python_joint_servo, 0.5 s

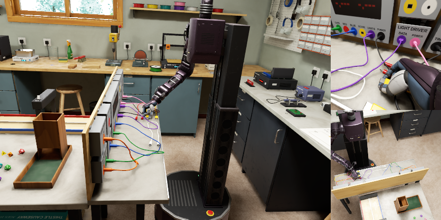R joints -3 35 -51 101 -5 -27 79, 331 -30 10, 0 56 -83, 100 1 0, 2, tips 15 29 103, 14 51 103, 5 37 59, -8 34 53, -18 33 48. Torso joints 791. Base. Camera 327 1317 611, -7 -92 -38, -100 5 6
arm.servo_j([-0.045, 0.604, -0.897, 1.770, -0.080, -0.472, 1.386])
arm.gripper.move(0.002)
arm.move_thumb(0.015, 0.029, 0.103)
arm.move_index(0.014, 0.051, 0.103)
arm.move_middle(0.005, 0.037, 0.059)
arm.move_ring(-0.008, 0.034, 0.053)
arm.move_little(-0.018, 0.033, 0.048)
torso.move(0.791)
base.move(0.000, 0.000, 0.000)

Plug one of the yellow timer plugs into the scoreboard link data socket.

arm.servo_j([-0.034, 0.643, -0.894, 1.761, -0.048, -0.440, 1.387])
arm.gripper.move(0.009)
arm.move_thumb(0.013, 0.025, 0.104)
arm.move_index(0.013, 0.056, 0.105)
arm.move_little(-0.017, 0.034, 0.048)
